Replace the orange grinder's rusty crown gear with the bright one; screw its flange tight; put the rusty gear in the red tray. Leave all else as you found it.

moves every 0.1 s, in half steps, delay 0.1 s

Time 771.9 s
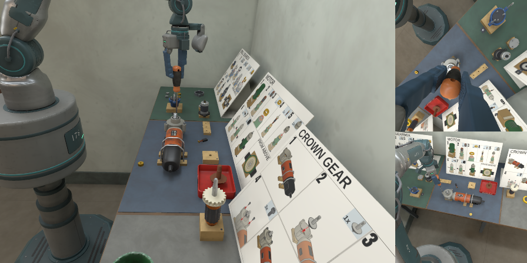C529 R484569484501600498571501570031e401459466

R481496502500378503500
R480498496501378502500
R482498492500378502500
R484496488500378502500
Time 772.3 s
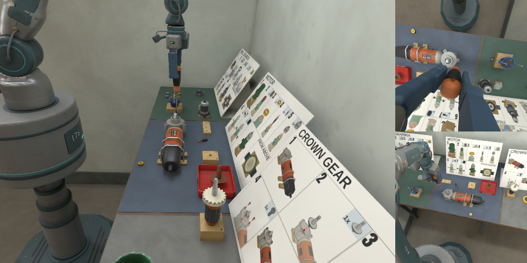C529 R480569484501600499492501600031e398458466

R486498487500378502500
R489498484500378500500
R490496483500378500500
R494496481500378500500
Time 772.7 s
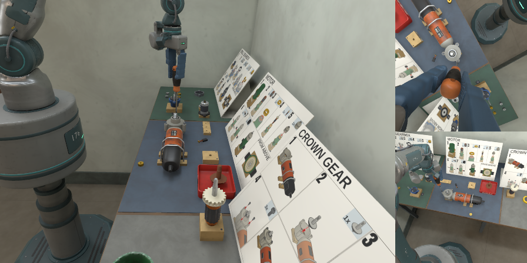C529 R478569482502600500418501558031e397457464

R499496482500378500500
R504498484500380500500
R505498486500386500500
R503498490498426500500
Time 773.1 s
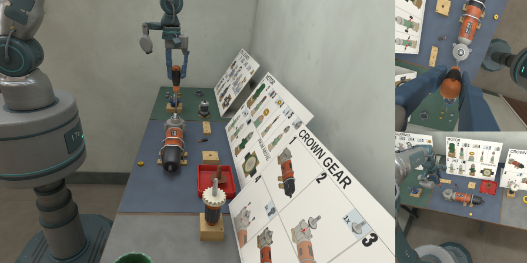C529 R478569478501600501403501475031e397457463

hold
R498496499500496500500
hold
hold
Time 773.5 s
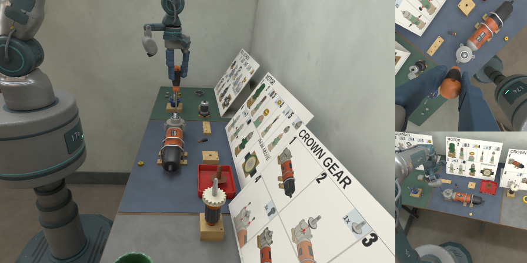C529 R479569478501600501411501454031e397457463

hold
R496498498500498500500
R496500500500502500500
R496504500500508500500
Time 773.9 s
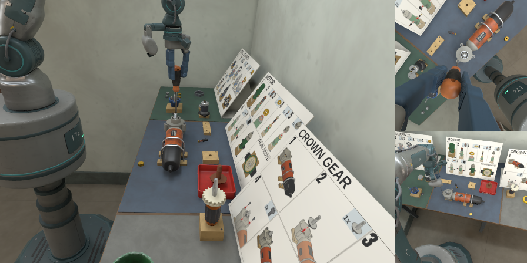C529 R479569477501600501411501453031e398457463

R496506500501510498500
R496508498
R497508501500526500500
R494506508500572500500
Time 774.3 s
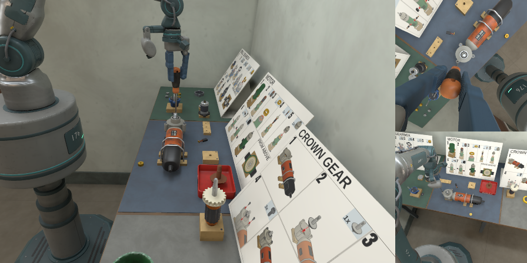C529 R478571478501600501407501463031e398457463

R492506514500606500500
R495506515500620498500
R498506516502622498500
R501506516502622498500
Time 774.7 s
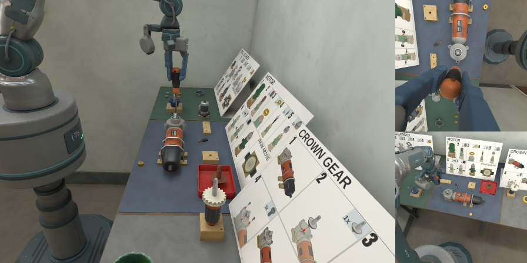C529 R478571481502600500409502541031e397457464

R507506515502622499500
R510506513502622499500
R511506509501622496500
R512506507500620496500
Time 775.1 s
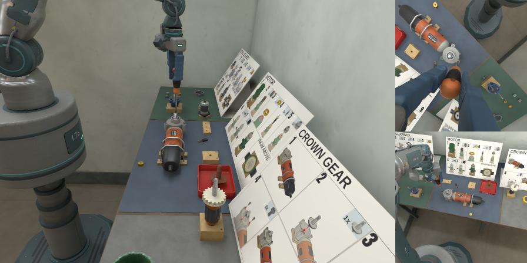C529 R480571484501600498473502596031e399458466

R513506504501620496500
R516506499500622496500
R516506496499622496500
R514506492499622496500
